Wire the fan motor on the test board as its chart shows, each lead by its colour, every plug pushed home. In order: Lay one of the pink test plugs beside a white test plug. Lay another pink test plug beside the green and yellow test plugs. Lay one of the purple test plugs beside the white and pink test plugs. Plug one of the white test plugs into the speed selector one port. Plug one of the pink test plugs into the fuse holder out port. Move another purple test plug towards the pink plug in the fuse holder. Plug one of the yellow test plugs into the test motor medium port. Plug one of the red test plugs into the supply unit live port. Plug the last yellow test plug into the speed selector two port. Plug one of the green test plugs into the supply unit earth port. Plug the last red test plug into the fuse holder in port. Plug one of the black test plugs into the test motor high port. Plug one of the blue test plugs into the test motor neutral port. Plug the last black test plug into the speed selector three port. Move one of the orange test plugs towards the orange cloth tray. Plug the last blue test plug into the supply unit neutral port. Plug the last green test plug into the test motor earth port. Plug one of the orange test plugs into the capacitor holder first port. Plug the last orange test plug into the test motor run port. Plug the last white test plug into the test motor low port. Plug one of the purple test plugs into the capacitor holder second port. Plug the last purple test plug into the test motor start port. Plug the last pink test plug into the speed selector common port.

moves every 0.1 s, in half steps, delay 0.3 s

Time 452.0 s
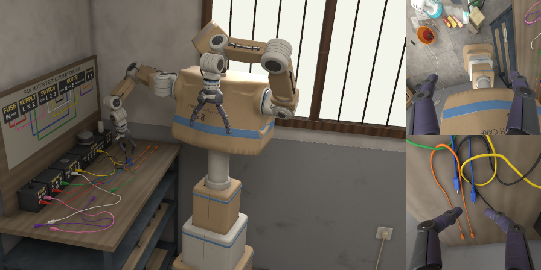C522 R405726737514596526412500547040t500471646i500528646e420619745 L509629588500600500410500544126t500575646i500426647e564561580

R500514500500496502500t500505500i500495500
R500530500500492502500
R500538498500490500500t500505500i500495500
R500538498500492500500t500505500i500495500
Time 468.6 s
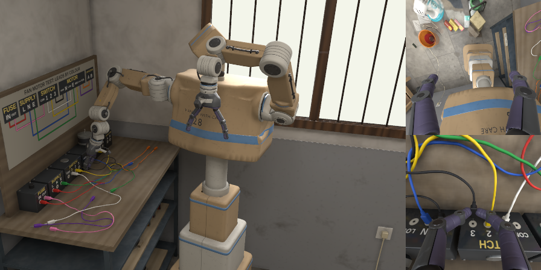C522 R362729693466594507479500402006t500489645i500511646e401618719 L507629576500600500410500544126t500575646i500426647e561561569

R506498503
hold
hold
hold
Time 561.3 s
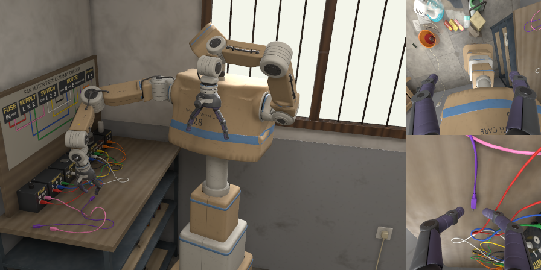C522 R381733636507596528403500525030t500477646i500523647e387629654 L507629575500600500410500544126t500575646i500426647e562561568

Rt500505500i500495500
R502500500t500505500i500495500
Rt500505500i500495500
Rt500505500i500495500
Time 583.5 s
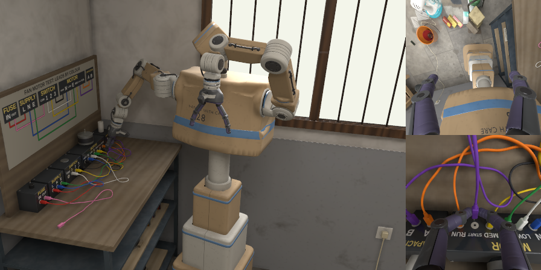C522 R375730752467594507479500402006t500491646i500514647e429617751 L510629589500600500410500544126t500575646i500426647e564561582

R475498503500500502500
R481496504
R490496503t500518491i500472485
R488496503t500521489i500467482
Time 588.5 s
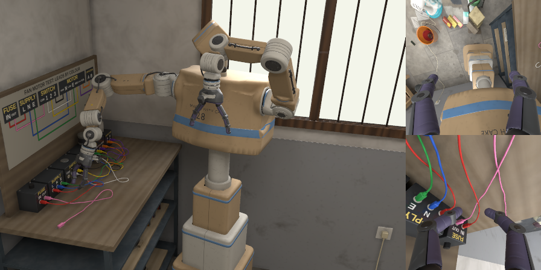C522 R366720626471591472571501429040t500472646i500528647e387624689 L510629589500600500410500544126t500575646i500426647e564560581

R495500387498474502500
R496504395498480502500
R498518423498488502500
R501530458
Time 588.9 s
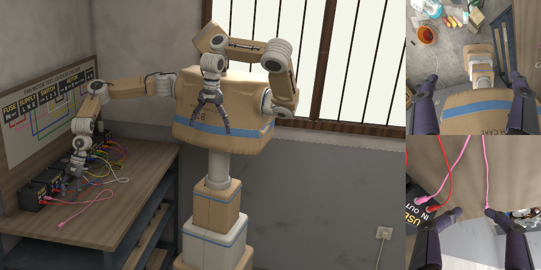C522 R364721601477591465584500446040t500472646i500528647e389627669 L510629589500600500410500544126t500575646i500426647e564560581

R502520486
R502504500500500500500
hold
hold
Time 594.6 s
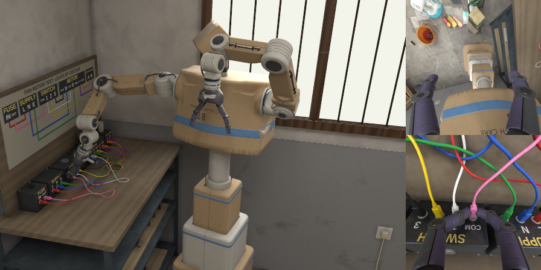C522 R350730670458590508481500402005t500489645i500511645e389626701 L510629589500600500410500544126t500575646i500426647e564560581

hold
hold
R496498504
R508496501
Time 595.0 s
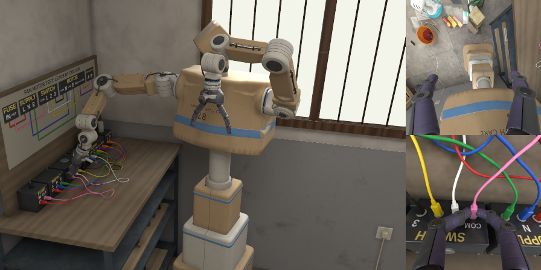C522 R349730670458591508482500402005t500490644i500511645e389626701 L511629589500600500410500544126t500575646i500426647e564561581

R508496501
hold
R506496501t500527484i500460472
R506496501t500526484
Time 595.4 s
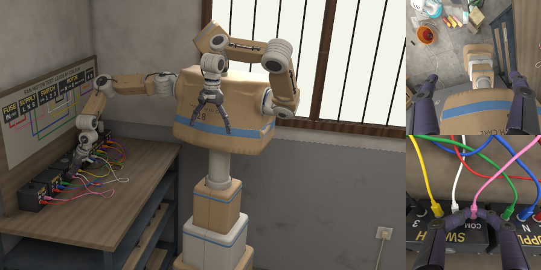C522 R349730670457590508481500402005t500490644i500511645e389626701 L509629589500600500410500544126t500575646i500426647e564561581

Rt500518491i500471484
Rt500506497i500489496
Rt500499500i500501500
Rt500497500i500503500
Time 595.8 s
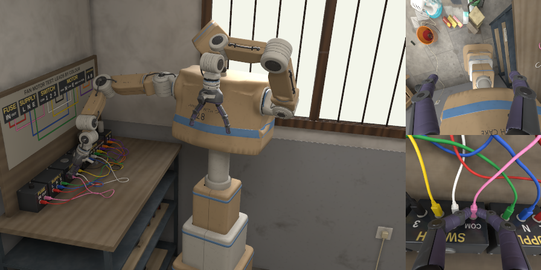C522 R349730670457590508481500402006t500489644i500511646e389626701 L510629589500600500410500544126t500575646i500426647e564561581

Rt500496500i500504500
Rt500482501i500517500
Rt500481501i500521500
Rt500482501i500515500
Rt500483501
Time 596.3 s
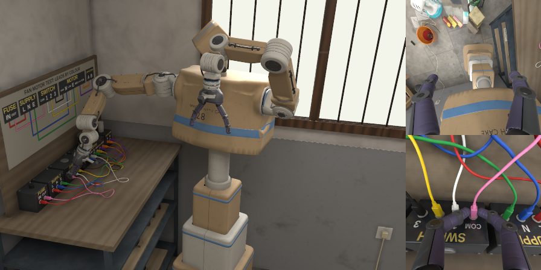C522 R350730670457590508481500402015t500485645i500516646e389626701 L510629589500600500410500544126t500575646i500426647e564561581

Rt500483502
Rt500482502
Rt500481502
Rt500480502
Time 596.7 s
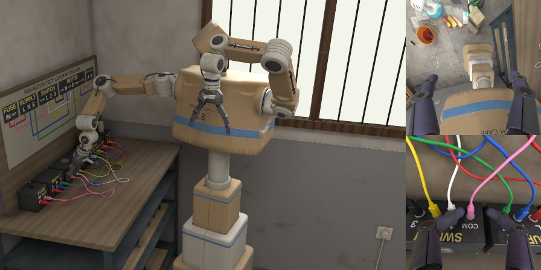C522 R350729668457590508481499402042t500475644i500533646e389626701 L510629588500600500410500544126t500575646i500426647e564560581

R504498515t500479502
R506496515t500479503
R515480514t500479502
R527460513t500479502
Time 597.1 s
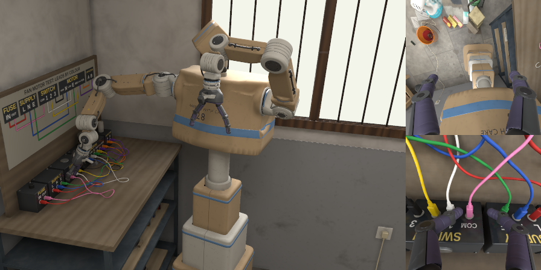C522 R349729668457590507481499402045t500472644i500533646e389625701 L510629589500600500410500544126t500575646i500426647e564560581

R543440513
R555428510t500497501
R561430515t500512500
R564436519t500514499
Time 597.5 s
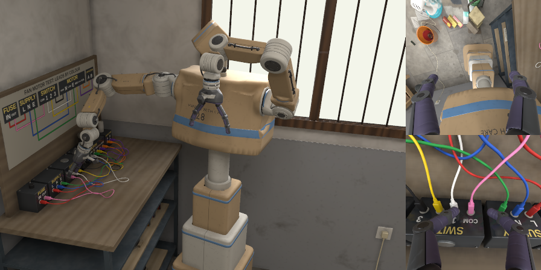C522 R353723670457590508481500402063t500454647i500533646e390622706 L510629589500600500410500544126t500575646i500426647e564560581

R556448520t500510499
R542462517
R525478511t500502500
hold
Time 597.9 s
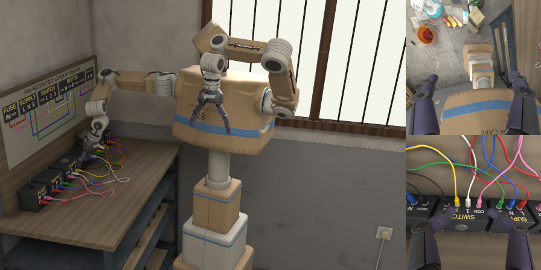C522 R366710673457590508481499402054t500463646i500533646e393619714 L510629589500600500410500544126t500575646i500426647e564561581

R504496500
hold
hold
hold
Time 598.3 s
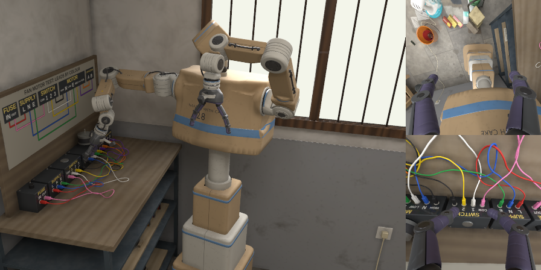C522 R370706675457590508481500402051t500466646i500533646e393619714 L510629589500600500410500544126t500575646i500426647e564561581

hold
hold
hold
hold
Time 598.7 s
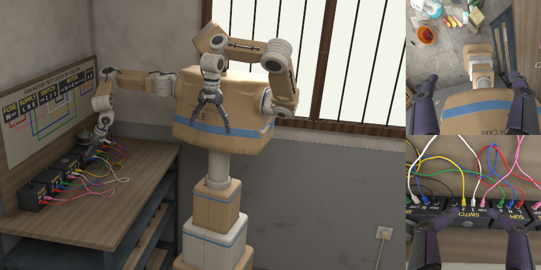C522 R370706675457590508481500402051t500466646i500533646e393619714 L510629589500600500410500544126t500575646i500426647e564561581

hold
hold
hold
hold
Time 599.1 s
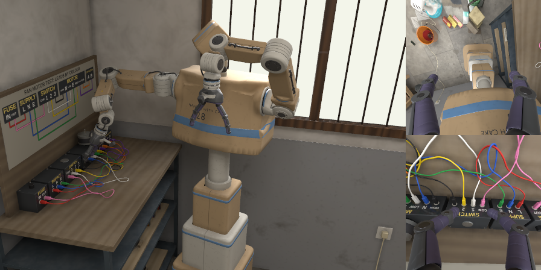C522 R370706675457590508481500402051t500466646i500533646e393619714 L510629589500600500410500544126t500575646i500426647e564561581

done
